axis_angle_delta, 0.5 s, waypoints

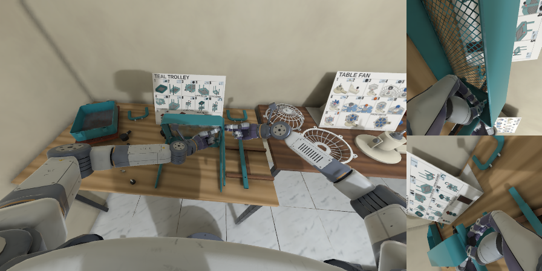R 583 -71 159, -2 100 0, 63 1 -78, 14, tips 15 30 124, 24 59 125, 6 60 126, -10 40 58, -21 40 53. L 570 -27 150, 41 -88 24, -64 -9 76, 0, tips 17 -38 124, 16 -53 126, 6 -44 67, -11 -41 60, -22 -40 55. Base. Head 5 49. Camera 127 6 619, 65 5 -76, 8 -100 0

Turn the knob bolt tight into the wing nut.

right position: 0.0 0.0 0.0; rotation: -0.02 1.00 0.00 56.7; gripper: 0.0; thumb: 0.1 0.8 -0.2; index: -0.1 -0.3 -0.1; middle: 0.0 -0.6 -0.3; ring: 0.0 0.1 -0.1; little: 0.0 0.1 -0.1
left position: 0.1 0.0 0.0; rotation: 0.89 0.33 0.33 0.1; thumb: 0.0 -0.6 -0.2; index: 0.1 0.5 -0.1; middle: 0.0 0.0 0.0; ring: 0.1 0.0 0.0; little: 0.1 -0.1 -0.1
head: 0.1 0.0
